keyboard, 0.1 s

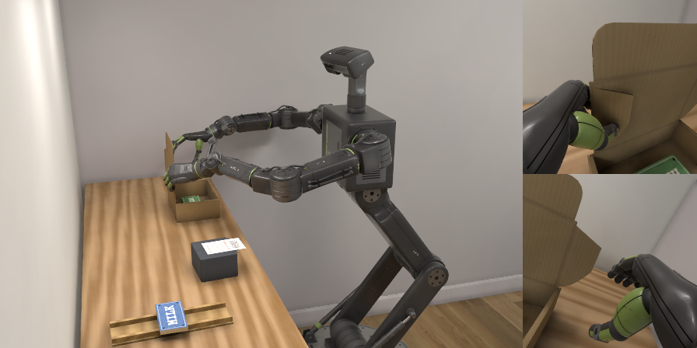R -320 699 2262, -45 82 -35, -85 -51 -10, 77, tips 16 1 124, 21 93 125, 4 93 125, -12 93 122, -28 95 107. L -313 699 1979, -32 71 62, 95 27 18, 1, tips 16 -42 123, 20 -60 125, 5 -56 125, -12 -53 122, -27 -56 109. Base. Camera 840, -1 32 95, 100 2 0

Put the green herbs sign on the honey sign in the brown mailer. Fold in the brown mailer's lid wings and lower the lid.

R> a18 r9 s2 k1 e1 j4 L> f1 x1
